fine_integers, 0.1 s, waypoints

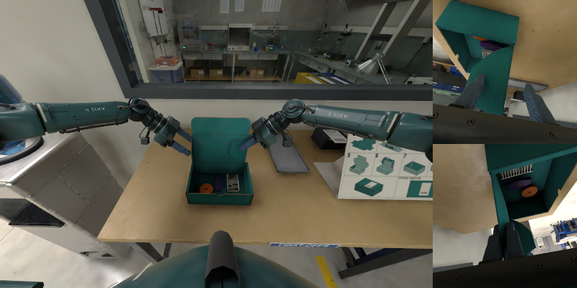R 529 -82 168, 1 71 -71, -100 1 1, 8. L 527 117 168, -1 -71 -71, 100 -1 0, 65. Base. Head 2 40. Camera 114 2 526, 77 2 -64, 3 -100 0
52877,-8175,16839,-17472,17751,7276,814,52652,11709,16830,17697,17505,-7335,6492,0,0,0,285,6975

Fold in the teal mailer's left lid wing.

52920,-8128,16823,-17402,17691,7251,743,53109,9724,16828,17673,17556,-7242,6488,1,0,3,287,6964
